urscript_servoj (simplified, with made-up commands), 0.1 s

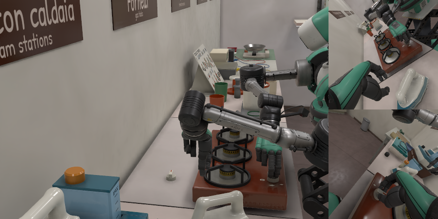R joints 97 -3 -92 104 -107 54 -159, 274 251 92, -1 1 -100, 0 100 1, 7, tips 15 36 124, 24 58 125, 6 58 125, -10 43 56, -22 42 51. L joints 75 75 -42 72 115 -108 -83, 461 464 193, 1 -1 -100, -3 100 -1, 23, tips 15 -28 125, 24 -66 126, 6 -65 125, -10 -40 66, -22 -39 60. Torso joints 183. Base. Camera 327 1400 644, 23 -93 -29, -97 -23 -3
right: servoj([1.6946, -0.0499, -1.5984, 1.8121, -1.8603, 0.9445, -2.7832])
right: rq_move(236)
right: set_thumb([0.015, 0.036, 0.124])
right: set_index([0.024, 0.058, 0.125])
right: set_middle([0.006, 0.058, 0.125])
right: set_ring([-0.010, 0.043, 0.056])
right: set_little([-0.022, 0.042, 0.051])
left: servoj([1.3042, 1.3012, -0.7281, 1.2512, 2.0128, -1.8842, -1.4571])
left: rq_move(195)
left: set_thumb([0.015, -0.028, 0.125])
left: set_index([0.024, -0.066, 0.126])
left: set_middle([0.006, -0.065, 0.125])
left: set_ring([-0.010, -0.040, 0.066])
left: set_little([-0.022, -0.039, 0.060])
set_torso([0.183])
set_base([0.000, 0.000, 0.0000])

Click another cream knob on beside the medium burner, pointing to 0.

right: servoj([1.6942, -0.0487, -1.5977, 1.8123, -1.8610, 0.9429, -2.7838])
right: rq_move(239)
right: set_thumb([0.015, 0.035, 0.124])
right: set_ring([-0.011, 0.044, 0.055])
left: servoj([1.3034, 1.3011, -0.7285, 1.2510, 2.0128, -1.8835, -1.4576])
left: set_ring([-0.010, -0.041, 0.065])
left: set_little([-0.022, -0.040, 0.059])
